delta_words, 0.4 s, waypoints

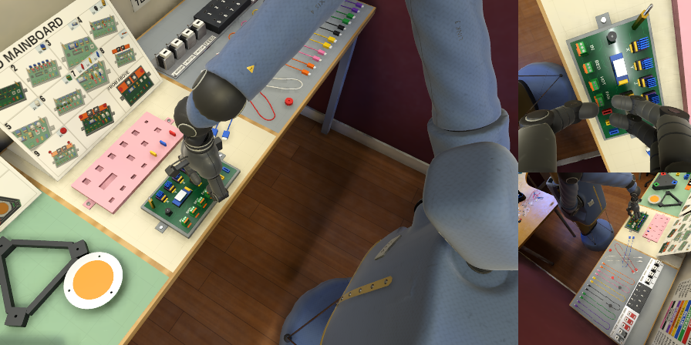R -104 827 465, 0 100 1, -60 -1 80, 16, tips 0 -20 159, 15 19 160, -15 18 160. Base. Camera 1618, 2 85 52, 100 -3 0

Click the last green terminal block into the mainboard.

R left 8 down 8 away 4 tipnear 1 ccw 4 tipright 1 close 1t500501500i500500500m500500499 B500500500
